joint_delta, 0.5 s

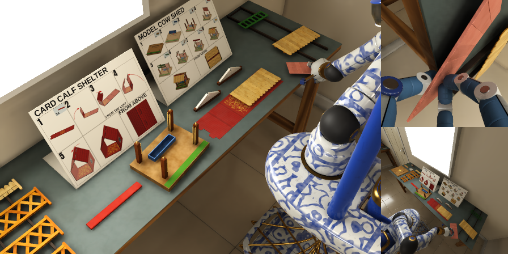R joints 99 55 41 126 6 -39 -45, 358 -458 21, 53 -58 -62, 42 -46 78, 4, tips 0 -15 145, 4 5 146, -6 5 146. Torso joints 513. Base. Camera -176 916 1207, 44 -49 -75, -74 -67 0

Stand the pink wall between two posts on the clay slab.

R529338564544584623519499t500510495i484488488m514491490 B500500500
